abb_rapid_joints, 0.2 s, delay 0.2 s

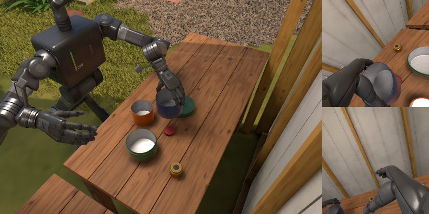R joints 25 68 15 113 -94 57 -119, 475 -344 1238, 43 78 -46, 90 -37 21, 96, tips 15 -12 123, 21 106 124, 4 106 125, -13 107 122, -28 104 102. L joints 74 18 -54 95 44 -96 45, 546 35 1055, 0 0 -100, -98 21 0, 96, tips 15 20 120, 22 -114 120, 4 -114 122, -12 -110 120, -28 -103 103. Torso joints 307. Base. Camera 932 -595 1792, -38 56 -73, 84 54 -3
T_ROB_R: MoveAbsJ [25.0,68.3,14.6,113.2,-94.0,56.8,-119.1], vmax, fine, tool0;
T_ROB_R: g_MoveTo 96.0;
T_ROB_R: Set_thumb [15.0,-12.0,123.1];
T_ROB_R: Set_index [21.1,105.7,124.2];
T_ROB_R: Set_middle [4.0,106.3,125.3];
T_ROB_R: Set_ring [-12.5,106.7,121.6];
T_ROB_R: Set_little [-28.1,104.4,102.2];
T_ROB_L: MoveAbsJ [73.9,18.0,-53.9,94.8,43.7,-95.8,44.9], vmax, fine, tool0;
T_ROB_L: g_MoveTo 96.0;
T_ROB_L: Set_thumb [15.2,20.2,119.5];
T_ROB_L: Set_index [21.7,-114.1,120.1];
T_ROB_L: Set_middle [3.9,-113.5,121.5];
T_ROB_L: Set_ring [-12.5,-109.9,120.1];
T_ROB_L: Set_little [-27.7,-103.3,102.8];
Set_torso [307.4];
Set_base [0.0,0.0,0.0];

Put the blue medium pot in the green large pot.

T_ROB_R: MoveAbsJ [25.1,68.3,14.6,113.3,-94.0,56.8,-118.9], vmax, fine, tool0;
T_ROB_L: MoveAbsJ [75.6,5.7,-57.1,87.4,42.5,-92.7,42.8], vmax, fine, tool0;
T_ROB_L: Set_thumb [10.2,-13.8,124.5];
T_ROB_L: Set_index [20.3,-85.8,127.2];
T_ROB_L: Set_middle [5.9,-99.5,123.5];
T_ROB_L: Set_ring [-10.8,-100.7,122.3];
T_ROB_L: Set_little [-27.8,-103.5,103.1];
Set_base [0.1,-0.1,0.0];
